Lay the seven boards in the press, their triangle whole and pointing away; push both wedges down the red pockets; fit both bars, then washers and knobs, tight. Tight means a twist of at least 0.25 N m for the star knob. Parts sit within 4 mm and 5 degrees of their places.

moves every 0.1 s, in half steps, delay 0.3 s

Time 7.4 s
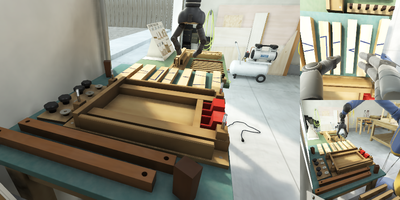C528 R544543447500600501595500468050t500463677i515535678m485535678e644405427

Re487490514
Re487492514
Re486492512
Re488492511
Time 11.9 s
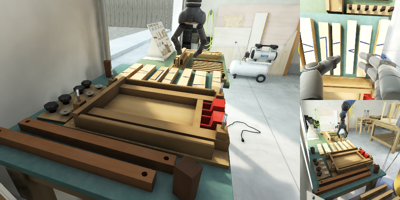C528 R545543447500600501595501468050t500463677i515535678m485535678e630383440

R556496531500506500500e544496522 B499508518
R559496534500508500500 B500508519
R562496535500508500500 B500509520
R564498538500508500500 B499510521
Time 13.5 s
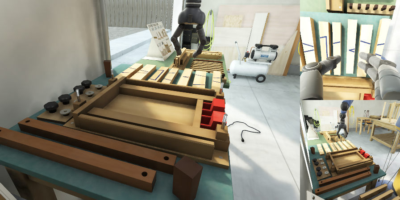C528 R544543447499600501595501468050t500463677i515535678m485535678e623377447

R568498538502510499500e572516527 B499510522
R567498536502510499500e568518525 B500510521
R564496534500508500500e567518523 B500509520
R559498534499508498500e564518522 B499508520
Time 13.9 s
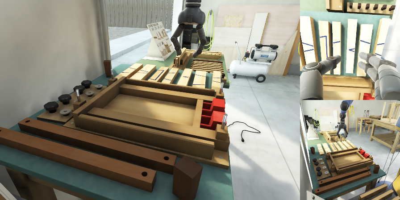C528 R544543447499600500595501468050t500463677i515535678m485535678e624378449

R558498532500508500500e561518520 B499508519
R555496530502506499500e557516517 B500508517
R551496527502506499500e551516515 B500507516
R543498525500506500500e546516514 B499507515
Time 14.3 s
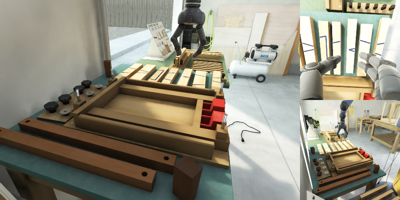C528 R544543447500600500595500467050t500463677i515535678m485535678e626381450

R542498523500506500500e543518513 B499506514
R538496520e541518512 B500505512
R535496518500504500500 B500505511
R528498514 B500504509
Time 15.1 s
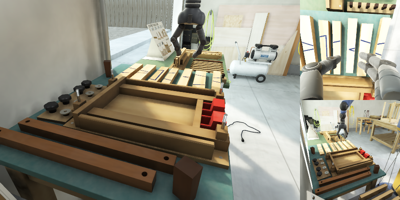C528 R544543447499600500595501468050t500463677i515535678m485535678e628385451

R504498500
hold
hold
hold
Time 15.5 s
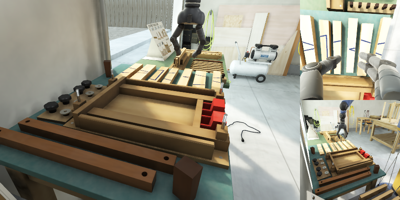C528 R544543446499600500595501468050t500463677i515535678m485535678e628385451

R501508497501500502500e506520506
R504522498502500504500e518542513
R504540500504500507500e533564519
R504552500504500512500e545584521
R507558501504500512500e549592519
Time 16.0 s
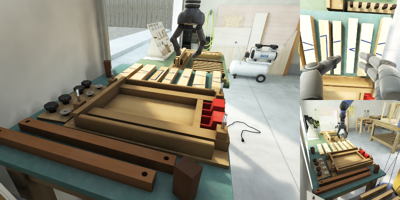C528 R544544447499600500595501468050t500463677i515535678m485535678e629386451

R507554501506500511500e551588515
R504542498505500509500e537570510
R503526496502500508500e525544505
R501510497e517522502
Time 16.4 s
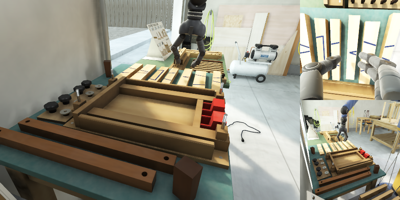C528 R544555447493600503595508468050t500463677i515535678m485535678e637402455

R501500497
hold
hold
hold
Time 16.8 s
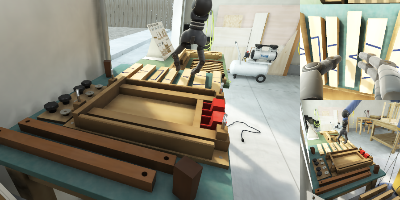C528 R545563447488599504594513469050t500463677i515535678m485535678e643412457

R499504494e503516501
R498512492e498526501
R499520494
R498518496501500502500e505532502
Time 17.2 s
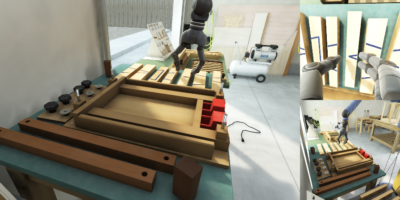C528 R545563447488599504594513469050t500463677i515535678m485535678e644412457

R501512497e513534502
R504504500e513520502
R509498495e519518501
R516496491e522520499
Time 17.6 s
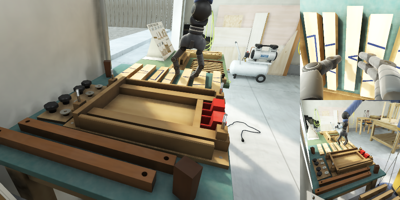C528 R545567447487599504594513469050t500463677i515535678m485535678e644418457

R514498492
R505498497499500498500
R493500499495500487500
R485502501494500476500i500502500
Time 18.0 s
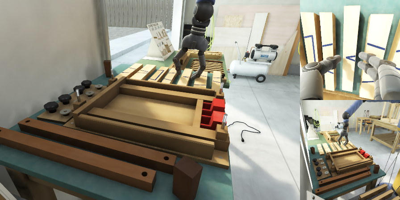C528 R547568446487599504594514469049t500463677i515535678m485535678e648421457

R487506500494500481500i500501500
R495508498
R504508498
R503504496
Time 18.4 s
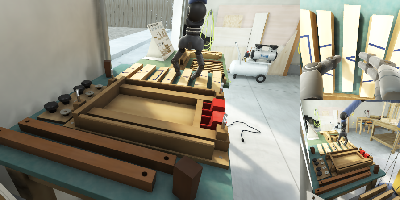C528 R545569446498600501595502469050t500463677i515536678m485535678e639421457

R501502497
hold
hold
hold
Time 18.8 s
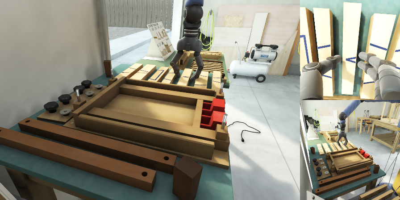C528 R545571447500600500595500468049t500463677i515535678m485535678e636422456

Rt500505500i500497500m500496500
R503498496t500512500i500489500m500488500
Rt500512500i500489500
Rt500501499i500501500m500500499
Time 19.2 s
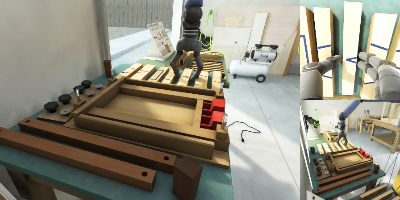C528 R545571447500600500595500468049t500463677i515535678m485535678e635422456

Rt500508496i500497498m500495497
Rt500517493i500490496m500489496
Rt500521492i500485495m500484495
Rt500519493
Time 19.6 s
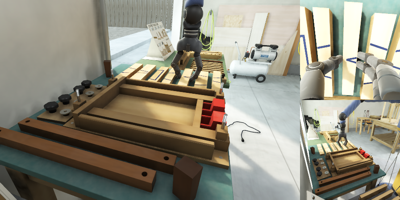C528 R545571446500600500595500468038t500469678i515529679m485529679e635422456

Rt500520493i500484495m500482495
hold
Rm500483495
R501484497
R498468496
R495452491
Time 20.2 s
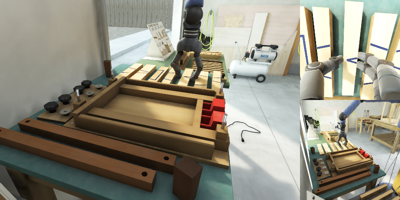C528 R545571446500600500595500468035t500471675i515529677m485529677e635423456

R489442483
R476438472e486472499
R462444459e466476496
R443458445e442484493
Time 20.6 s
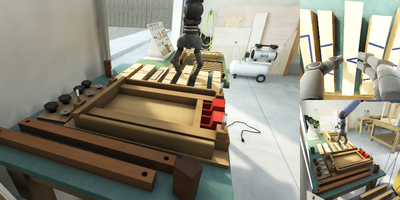C528 R545566446499600500595500468035t500471675i515529677m485529677e637420456

R431472431e426494490
R421482420e409500483
R417492413e402510478
R414488412e399506473
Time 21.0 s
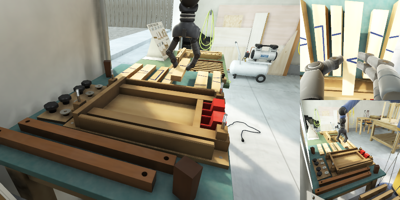C528 R538556439499600500595501468035t500471675i515529677m485529677e630415456

R414490412e402506471
R414492412e402510466
R413492411e402510462
R413490411e400508454
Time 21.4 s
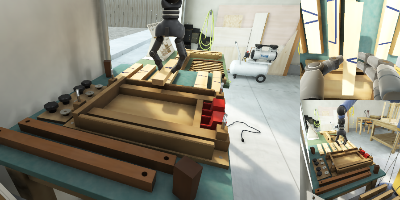C528 R520553422500600500595500468035t500471675i515529677m485529677e609414451

R415492414
R421494420
R429498427
R443504440
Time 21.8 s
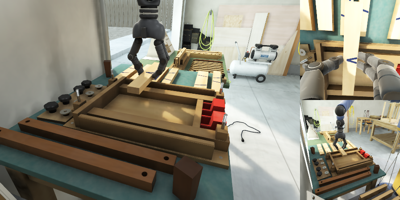C528 R498552400500600500595500468035t500471675i515529677m485529677e586416441

R456506451
R471510468
R483512482
R495510491
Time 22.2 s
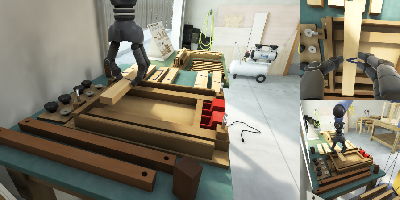C528 R482552384500600500595500468035t500471675i515529677m485529677e569419431

R500504496e494502497
R501500497
hold
hold
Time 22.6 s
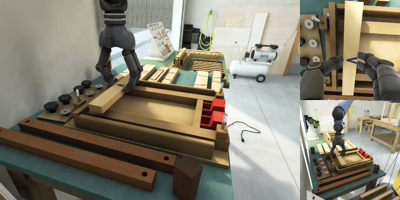C528 R478555379500600500595500468035t500471675i515529677m485529677e564421428

hold
hold
R499502498
R499508498497498499500
R499514498
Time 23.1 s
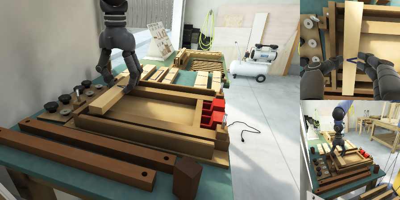C528 R478556379500600500595500468035t500471675i515529677m485529677e564421427

R499518498
R501518497
R501512497500500500500
R502506499
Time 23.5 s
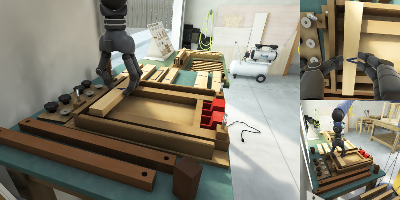C528 R477559379500600499595499469035t500471675i515529677m485529677e563422427

hold
hold
R501500497t500515496i500488497m500487497
Rt500505499i500496499m500495499
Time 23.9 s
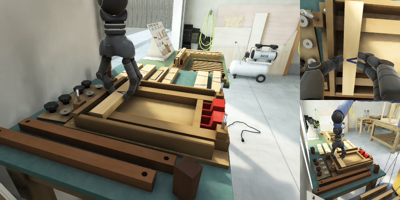C528 R477561379500600498595499469035t500471675i515529677m485529677e563425427

Rt500499500i500501500m500501500
R502502499t500498500i500502500m500502500
hold
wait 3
R501492497502500504500t500501500
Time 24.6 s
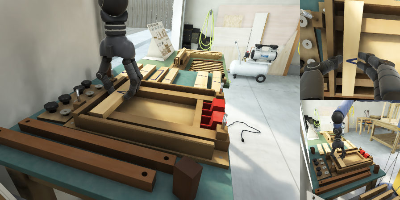C528 R478562380500600498595499469040t500469676i515531677m485531677e563425427

R504480495509500520500t500501499
R503470494515500535500
R490476499512502526500
R472488506
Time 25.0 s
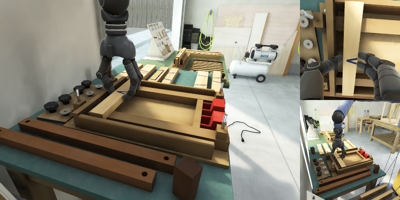C528 R477561380497600500595503469040t500469676i515531677m485531678e564425427

R461498508501500502500i500499500
R465500507t500500501m500499500
R484498504
Ri500498500
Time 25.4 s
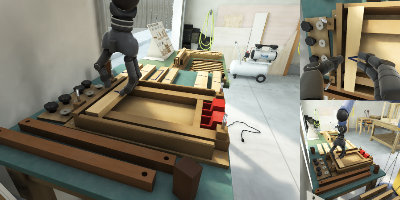C528 R473557381483598506593518469040t500469675i515531677m485532678e569423431

Ri500496499m500496499
Ri500495499m500495499
Ri500495499m500494499
Ri500494499
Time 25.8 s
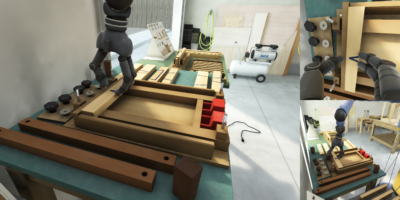C528 R470557382483598506593518469042t500469676i515533678m485534678e567423430

Rt500495500i500498499m500498499
R504496495t500488500i500506500m500506499
R511492494500500500500i500508501m500508500
R511484494498500496500i500509501m500508501e499486503
R505472497498500492500t500497501e492480498
R503458505496500488500i500502500
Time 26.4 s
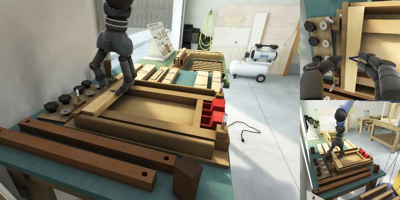C528 R471557381483598506593518469047t500464676i515534677m485534677e567423430

R504450516494500485500
R509452534495500482500
R513456554496500484500
R521472577496500488500
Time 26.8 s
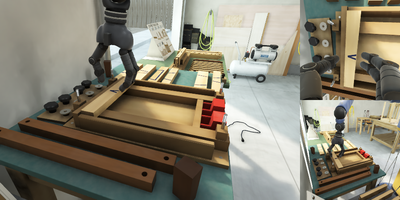C528 R472552382488599504594513469062t500457677i515542678m485542678e567419430

R529488596498500492500e532490521
R534498609e542494527
R536502617e547498529
R536508617
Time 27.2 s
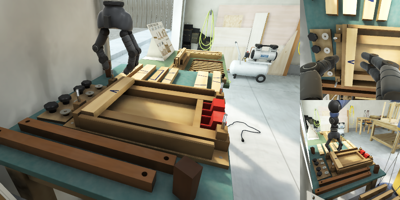C528 R475543394498600500595502469062t500457677i515542678m485542678e570413432

R534508618
R537506619
R537508619
R534512609e522512511
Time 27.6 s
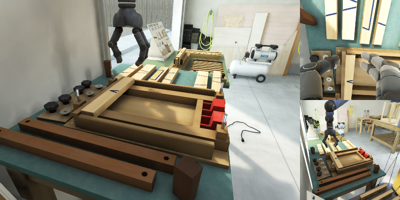C528 R483545420500600500595500469062t500457677i515542678m485542678e581412439

R531520599e513512507
R523532581
R519544560
R512548539
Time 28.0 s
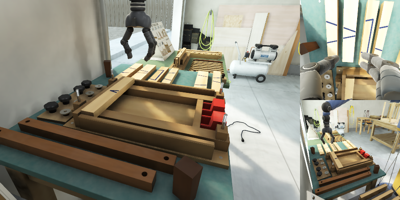C528 R489547444500600499595500469062t500457677i515542678m485542678e590413443

R509548520
R504538507
R502526499
R500512496
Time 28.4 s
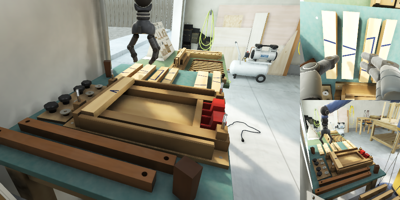C528 R494557462500600499595499469062t500457677i515542678m485542678e590419444

hold
R501496497
hold
hold
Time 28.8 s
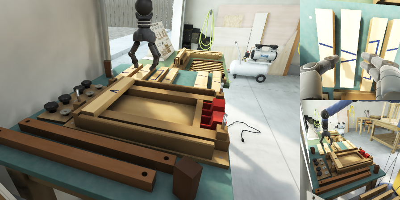C528 R495564463500600500595500469062t500457677i515542678m485542678e590423443

hold
hold
R500496496
R500494496
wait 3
R498504496
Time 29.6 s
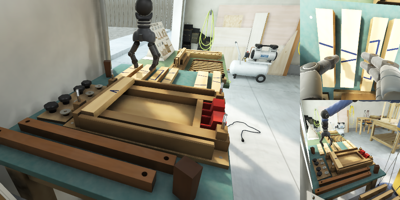C528 R494564463500600500595500469062t500457677i515542678m485542678e590423443

R497512495
R498518496
R499522498
R501520497
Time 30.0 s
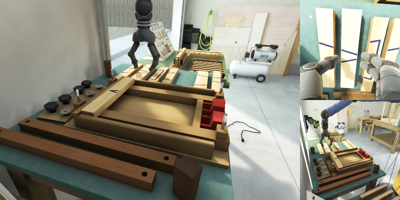C528 R494565463500600500595500469062t500457677i515542678m485542678e589424443

R501514497
R501506497
Rt500499500
Rt500498500
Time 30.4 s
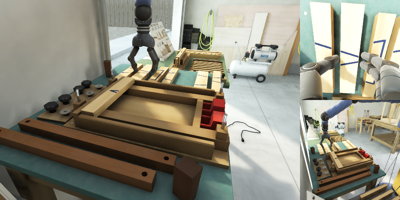C528 R494570463500600500595500469062t500457677i515542678m485542678e587427442

hold
Rt500504500i500496500m500496500
Rt500512500i500488500m500488500
Rt500508500i500493500m500493500
Rt500504498i500498499m500497499
Rt500512496i500492498m500492498
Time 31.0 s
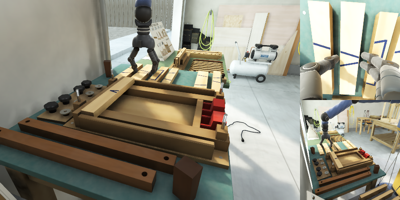C528 R494571463500600500595500469061t500458677i515541678m485541678e587428442

Rt500521493i500485496m500485496
Rt500521494m500485496
Rt500523494i500482496m500482496
hold
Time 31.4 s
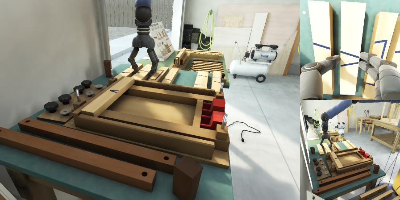C528 R494571463500600500595500469052t500462676i515537678m485537678e587428442

hold
R501494497
R501482497
R503466496500502500500
R501448493500506500500
R499436485500512500500
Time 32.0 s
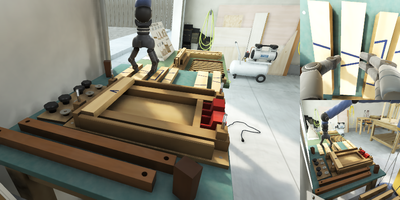C528 R494571463500600500595500469050t500464676i515536678m485536678e587428442

R498432471500524500500
R500440459499538498500e504478503
R497454445499556498500
R496470429499568498500
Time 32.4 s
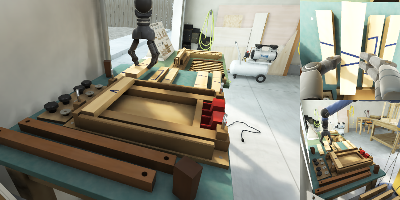C528 R494560461500600500592500462050t500464676i515536678m485536678e590422444

R495484423500574500500
R496492420500578500500
R498496421497578499500
R496494420498580501500e491526496
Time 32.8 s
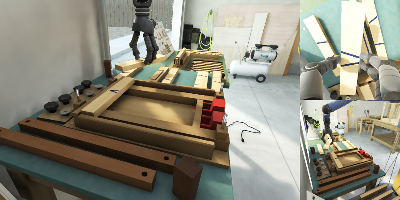C528 R493551448500600500566500425050t500464676i515536678m485536678e594420445

R497496420498580501500e488524495
R496494420498578501500
R497496420497578499500
R495494423499578498500
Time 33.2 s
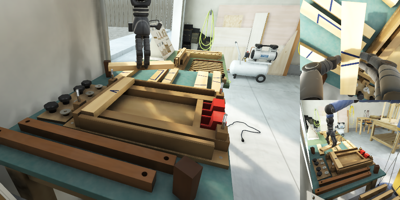C528 R492551431499600500511501401050t500464676i515536678m485536678e594425445

R497496422500578500500
R497496422498576501500e480528488
R498496424498576501500e477522487
R496494425500576500500
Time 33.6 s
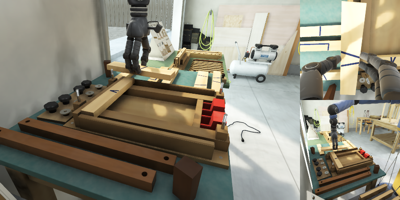C528 R492551414500600500452500412050t500464676i515536678m485536678e592431444

R496494425500574500500
R496496425498574501500
R497498427498574501500
R495500428498572501500e464498481
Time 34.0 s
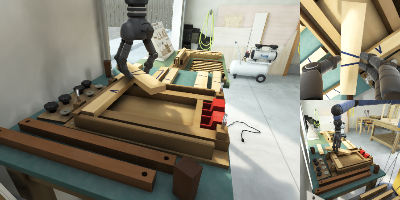C528 R491551397499600501411500454050t500464676i515536678m485536678e587436441

R497504436499562498500e458464482
R497506447500548500500e458456482
R499510464498534501500e473470487
R500510479498520501500e485484492
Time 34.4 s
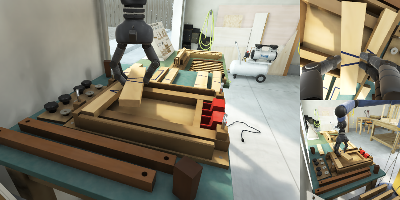C528 R490551382499600501400499509050t500464676i515536678m485536678e581440437

R502510492e494496497
R501508497500502500500e499508498
Re499508498
hold
